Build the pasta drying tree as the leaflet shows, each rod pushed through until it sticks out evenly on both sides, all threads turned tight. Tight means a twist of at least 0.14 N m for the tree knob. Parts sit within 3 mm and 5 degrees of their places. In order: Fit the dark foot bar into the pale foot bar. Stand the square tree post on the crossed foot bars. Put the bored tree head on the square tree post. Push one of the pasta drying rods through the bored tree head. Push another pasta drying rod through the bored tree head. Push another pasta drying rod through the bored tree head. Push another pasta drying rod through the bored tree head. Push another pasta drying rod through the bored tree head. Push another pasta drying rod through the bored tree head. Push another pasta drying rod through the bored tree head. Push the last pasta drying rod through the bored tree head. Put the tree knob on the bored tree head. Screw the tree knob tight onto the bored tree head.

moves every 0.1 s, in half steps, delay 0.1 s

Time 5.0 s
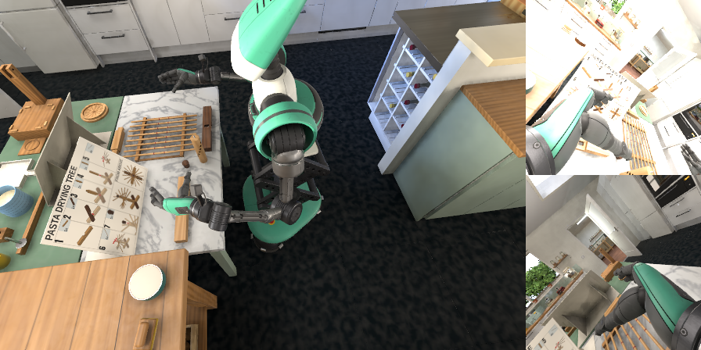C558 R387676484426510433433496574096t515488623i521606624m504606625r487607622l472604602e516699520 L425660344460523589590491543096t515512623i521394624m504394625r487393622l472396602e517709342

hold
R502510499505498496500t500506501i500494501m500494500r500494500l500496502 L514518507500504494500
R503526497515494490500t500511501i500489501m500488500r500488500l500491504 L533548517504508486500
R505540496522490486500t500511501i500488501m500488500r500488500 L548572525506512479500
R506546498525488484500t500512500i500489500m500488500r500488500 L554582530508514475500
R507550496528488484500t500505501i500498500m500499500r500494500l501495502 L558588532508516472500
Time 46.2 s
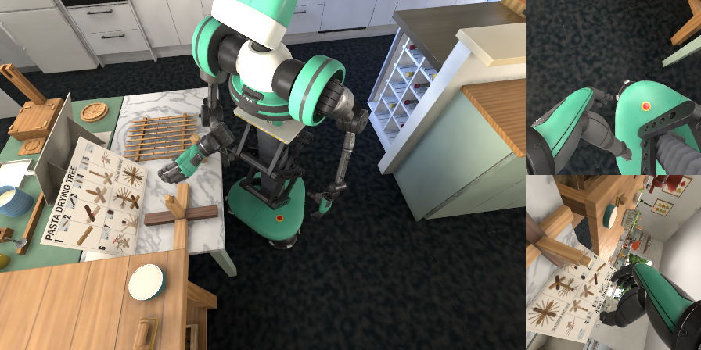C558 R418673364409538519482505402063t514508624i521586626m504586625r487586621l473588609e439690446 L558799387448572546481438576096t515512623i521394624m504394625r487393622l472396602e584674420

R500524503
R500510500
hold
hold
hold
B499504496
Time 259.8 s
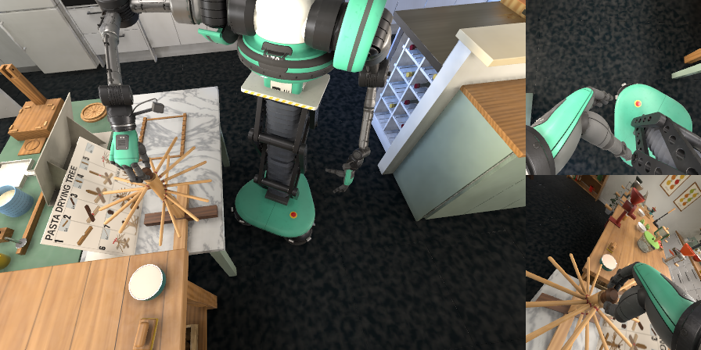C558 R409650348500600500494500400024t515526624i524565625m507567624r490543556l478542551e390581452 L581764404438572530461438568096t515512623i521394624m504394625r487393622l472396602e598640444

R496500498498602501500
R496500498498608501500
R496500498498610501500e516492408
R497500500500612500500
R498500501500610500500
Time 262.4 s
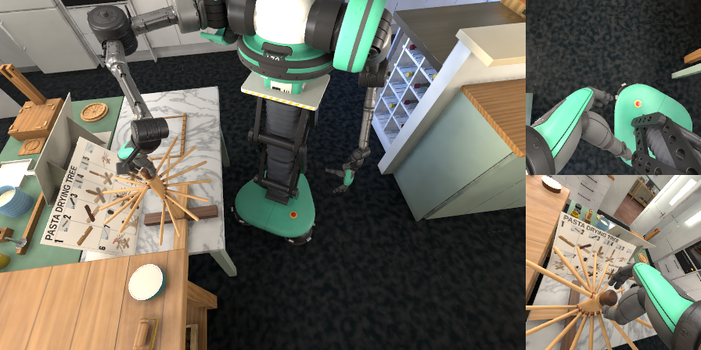C558 R408650348500600500405500531040t515519624i524574625m507574625r490540564l478540557e399583416 L581764404438572530461438568096t515512623i521394624m504394625r487393622l472396602e598640444

Rr500500501
R500498500500498500500
R500498500500478500500
R500498500500452500500
R503498500500422500500e473484557
R504496502500402500500
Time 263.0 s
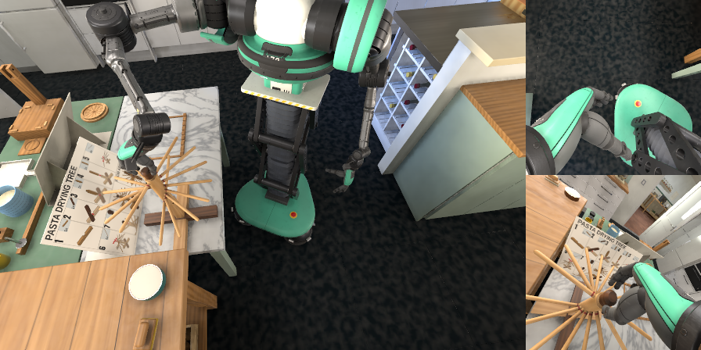C558 R408650348500600500400500509040t515519624i524574625m507574625r490540566l479539560e398582419 L581765404438572530461438568096t515512623i521394624m504394625r487393622l472396602e598640444

R504496502500390500500
R504498502500388500500
R504498502500386500500e480502601
R503498500500386500500
R501500502500394500500
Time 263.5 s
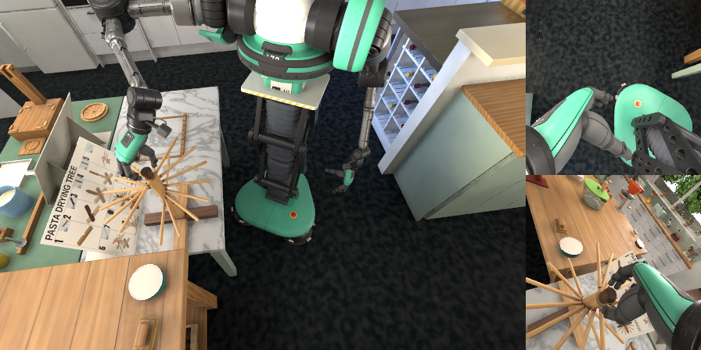C558 R409649348500600501437501422040t515519624i524574625m507574625r490540566l479539560e391581442 L581764404438572530461438568096t515512623i521394624m504394625r487393622l472396602e598640444

R500498503500404500500
R500498500499412498500
R500498500500418497500
R500500500500420497500e502496496
R499500498500420497500
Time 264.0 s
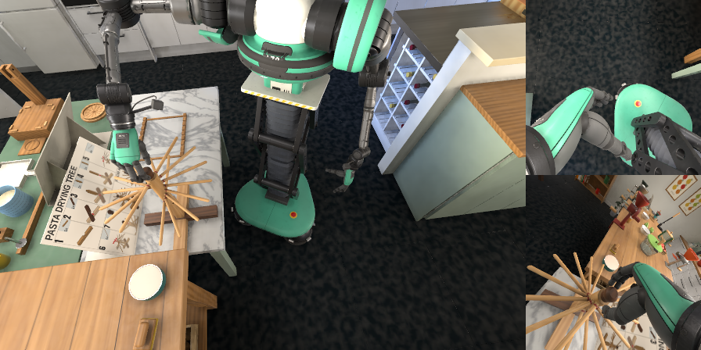C558 R409649349499600501513501401040t515519624i524574625m507574625r490540566l479539560e390582453 L581764404438572530461438568096t515512623i521394624m504394625r487393622l472396602e598640444

R499498498499418498500
R500498500499414498500
R500498500500404497500
R499498498502394499500
R500498497502388499500
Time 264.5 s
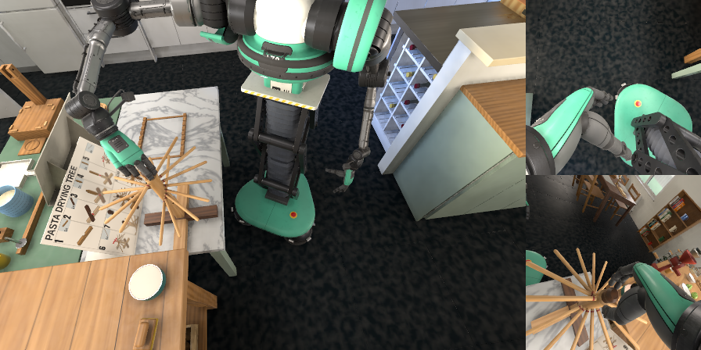C558 R409649349500600500579500439040t515519624i524574625m507574625r490540566l479539560e391584444 L581764404438572530461438568096t515512623i521394624m504394625r487393622l472396602e598640444

R500500497502386499500
R499500498502386499500
R500500500501386502500e546500393
R500500500501400502500
R500498500501422502500e538490436
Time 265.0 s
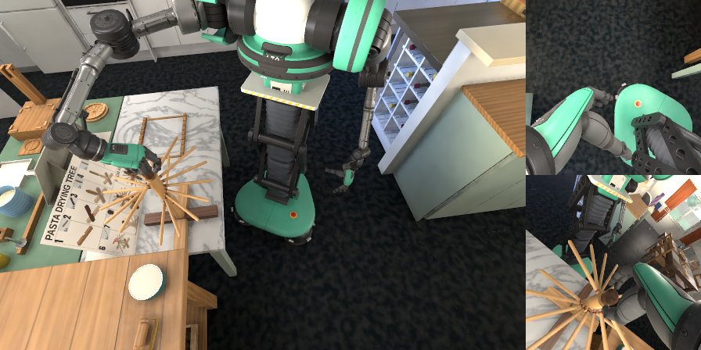C558 R409649349501600499594500534040t515519624i524574625m507574625r490540566l479539560e398587419 L581764404438572530461438568096t515512623i521394624m504394625r487393622l472396602e598640444

R498498501501452502500
R497496500503478503500
hold
R500500500
R500500500t500501500
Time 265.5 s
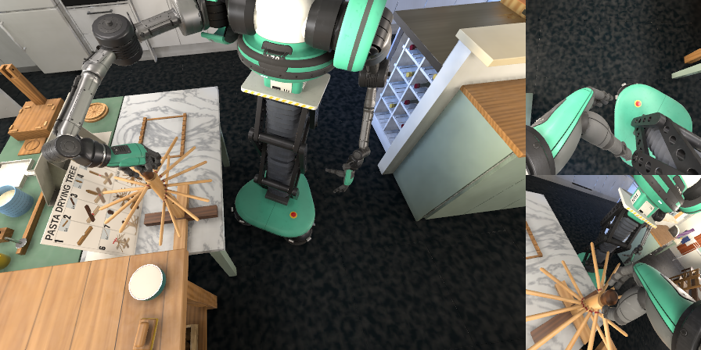C558 R408649349500600500580500560040t515519624i524574625m507574625r490540566l479539560e403585410 L581764404438572530461438568096t515512623i521394624m504394625r487393622l472396602e598639444

R500500500500502500500t500506500i500494500m500494500
R497500503t500511500i500490500m500490500
Rt500504500i500498500m499499500l500500499
Rt501511498i499495499m499496499r500500498l500500498
R498500501500502500500t501517495i499494498m499493497r500500497l501500497
Rt501519494i499491498m500490497
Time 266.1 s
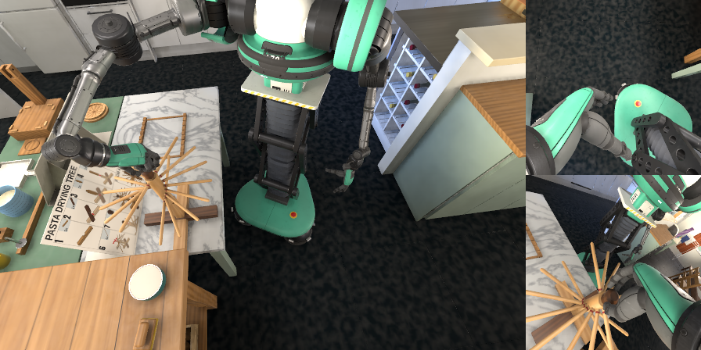C558 R408649349500600500581500559028t515526624i524568625m506570625r490540565l478539559e403585410 L581764404438572530461438568096t515512623i521394624m504394625r487393622l472396602e598639444

R500500500500504500500t501518495i499492498m500488497r500500497l501501497
R502500499500506500500t501513497i499495499m500490497r500500497
R501500502500524500500t501511497i499497499m500491497l501500498
R501500502500546500500r500500497l500500498
R500500500498574501500l500500498
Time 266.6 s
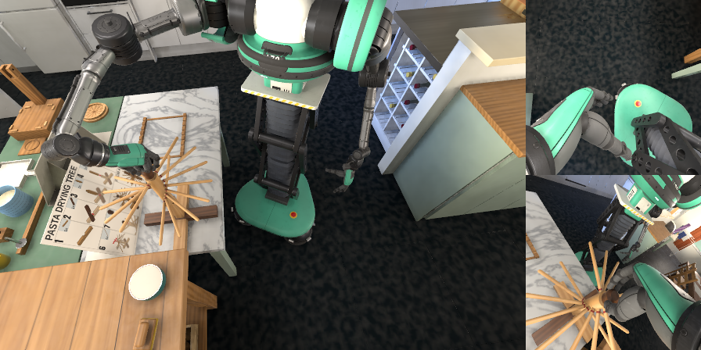C558 R408649349500600500585500552023t515528624i523564624m506569625r490540561l479540555e402586412 L581765404438572530461438568096t515512623i521394624m504394625r487393622l472396602e598639444

R501500502498594501500t501515496i499496499m500491497r500501497l500500498e458494583
R501500502499606498500t502517495i499495499m500490497l500501498
R501500502499610498500t502519495i499494499m500489497r500501498
R502500499499610498500r500501499e470492604
R502500499497610500500t502518494r500501499l500501499
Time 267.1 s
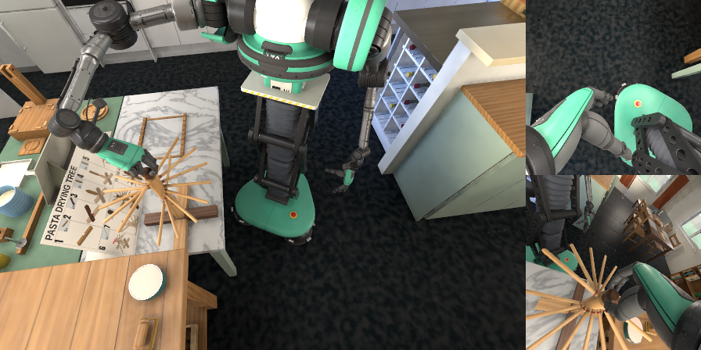C558 R408649349500600501597501474023t515529624i523564625m506569625r490541557l478541552e393585432 L581764404438572530461438568096t515512623i521394624m504394625r487393622l472396602e598639444

R502502499497604500500t502517494i499494498m499488496r500501499
R502502499498596501500
R502502499500590500500e500486547
R502502499500584500500r499502499
R502500499498580501500
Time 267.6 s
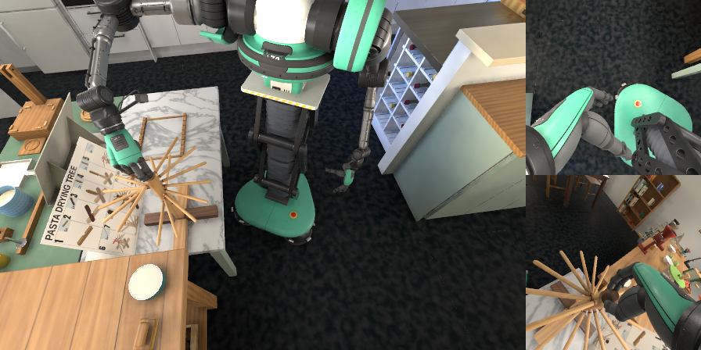C558 R409649349500600501541501409023t515529624i523564624m506569625r490542556l478542551e390583451 L581764404438572530461438568096t515512623i521394624m504394625r487393622l472396602e598640444

R502500499498582501500
R499500498497586500500
R497500497497592500500
R497500497500600500500
R500500497500606500500
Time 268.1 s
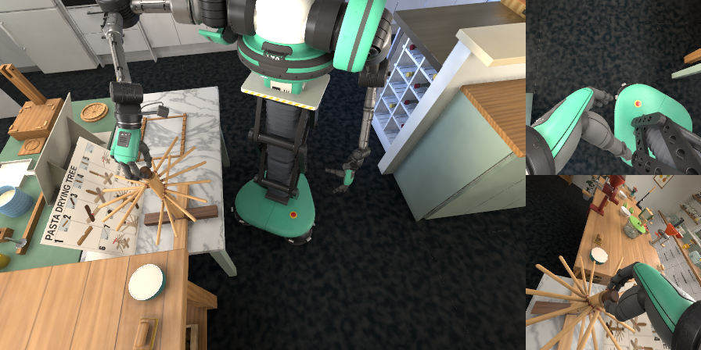C558 R409649349501600500468500405023t515529624i523564624m506569625r490543556l478542551e390582451 L581764404438572530461438568096t515512623i521394624m504394625r487393622l472396602e598640444

R500500497500610500500e513492407
R499500498501610502500
R499500498501610502500
R500500500503608500500e534504403
R500500500503592500500
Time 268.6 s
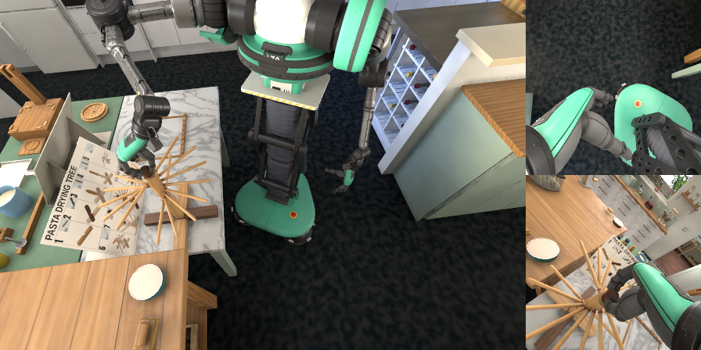C558 R409649348501600499404500471023t515529623i523564624m506569625r490543556l478542551e393582430 L581764404438572530461438568096t515512623i521394624m504394625r487393622l472396602e598640444

R500498503503570500500
R501500502503540500500
Rt500511497i500497499m500491497
hold
hold
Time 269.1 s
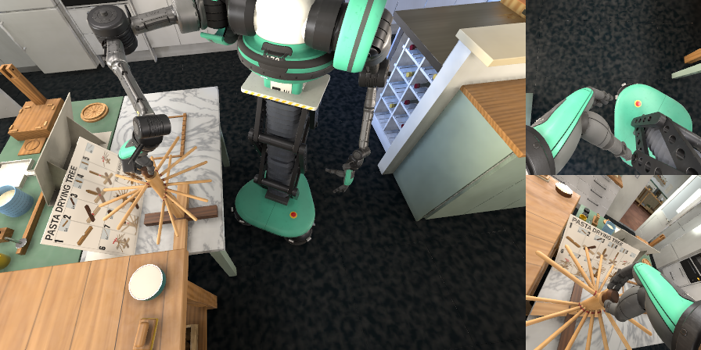C558 R409649348500600500403500523023t515529624i523564624m506569625r490543556l478542551e398583418 L581764404438572530461438568096t515512623i521394624m504394625r487393622l472396602e598640444

Rt500506499i499499500m500496499
R500500500500498500500t500501500i499500500m500499500
Rt500499500i500501500m500501500
R498500501500496500500t500499500i500502500m500502500
R498500501500494500500t500498500i500503500m500502500
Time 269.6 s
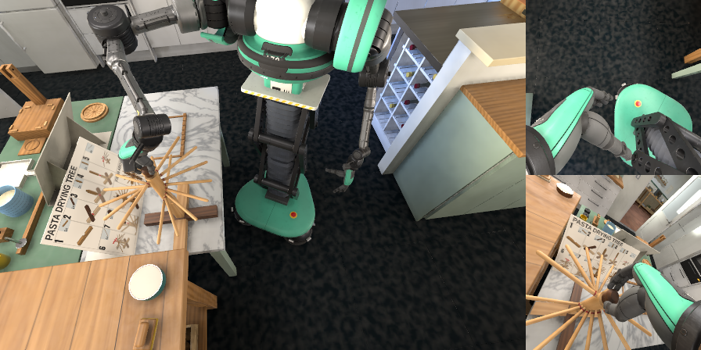C558 R409649348500600500402500522026t515527624i523565625m505570625r490543556l478542551e398583418 L581764404438572530461438568096t515512623i521394624m504394625r487393622l472396602e598640444

R500500500500488500500t500498500i500503500m500503500
R500498500500468500500t500494500i500506501m500504500r500498504l500499503
R500498500500444500500t500494500i500506501m501502500e483486538
R500498500500420500500r500498507l501498506
R501500502500402500500r500500504l501500503
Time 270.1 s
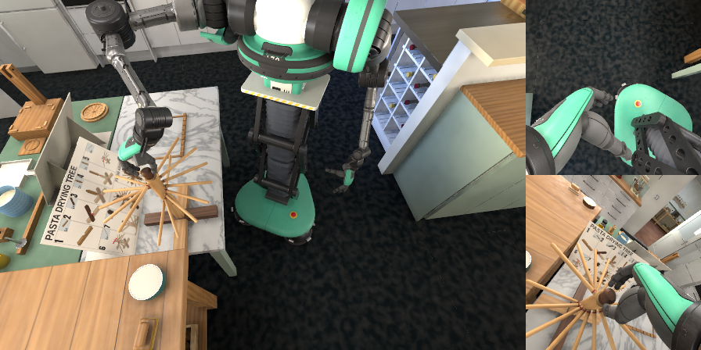C558 R409649348500600500400500492037t515521624i523572625m506574625r490541559l478541554e396582423 L581764404438572530461438568096t515512623i521394624m504394625r487393622l472396602e598640444

R503502503500392500500i500501500r500500504l500500503
R501500502500388500500l500500502e477502603
R501498502500388500500r500500502
R501498502500392500500r500500502
R501500502499400498500l501500501
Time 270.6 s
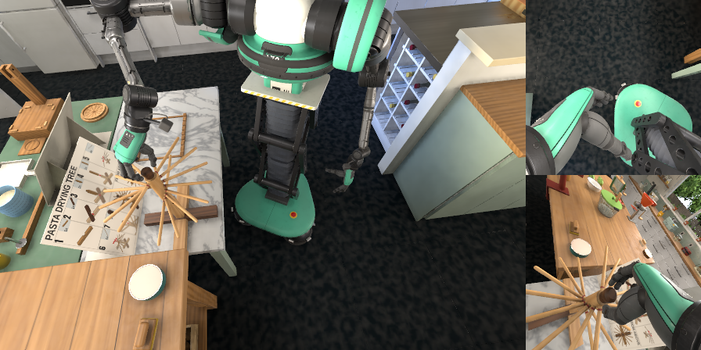C558 R409649349500600501450501414039t515520624i523574626m506574625r490541564l478540558e391582445 L581764404438572530461438568096t515512623i521394624m504394625r487393622l472396602e598640444

R498500501499410498500r500499501
R497500500500418497500
R497500500500420497500r500499501l500499501e503494497
R499500498499420498500
R499498498499418498500
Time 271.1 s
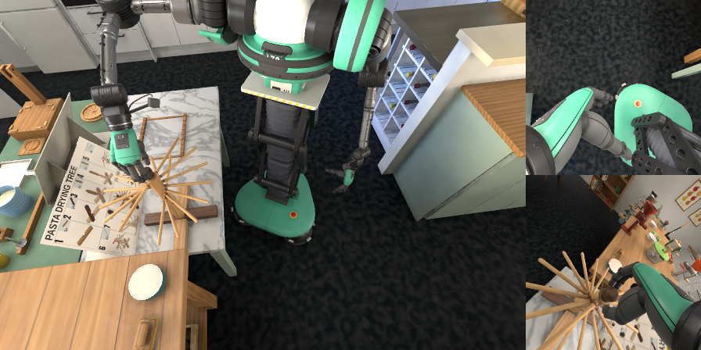C558 R409650349499600501525501403039t515520624i523574626m506574625r490540566l479539559e390582453 L581764404438572530461438568096t515512623i521394624m504394625r487393622l472396602e598640444

R500500500500412497500
R498498501500406497500
R498498501500400500500
R497500500500394500500
R499500498502390499500
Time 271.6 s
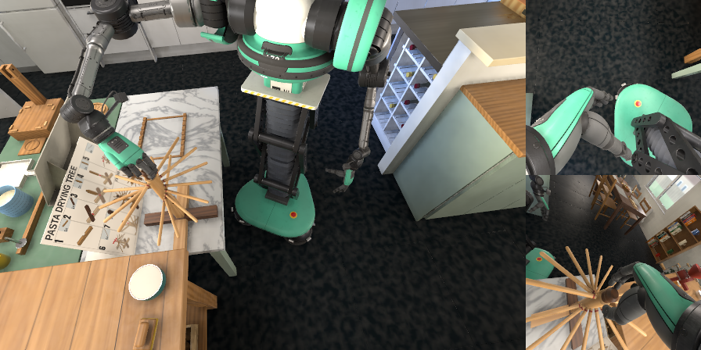C558 R408649349499600499587500452039t515520624i523574626m506574625r490540566l478539560e391585441 L581764404438572530461438568096t515512623i521394624m504394625r487393622l472396602e598640444

R499500498503388500500
R500500500503388500500
R498500501503394500500e547494407
R498500501501410502500
R497496500503434503500
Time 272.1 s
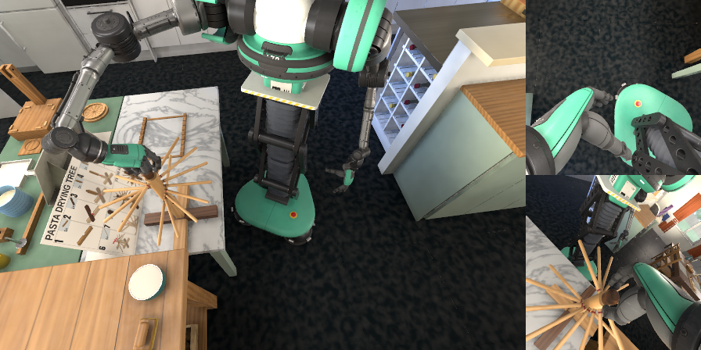C558 R408650349501600499590499544039t515520624i523574626m506574625r490540566l478539560e399587416 L581764404438572530461438568096t515512623i521394624m504394625r487393622l472396602e598640444

R498500501503464503500
hold
R498500501501498502500
hold
Rt500503501i500496500m500496500
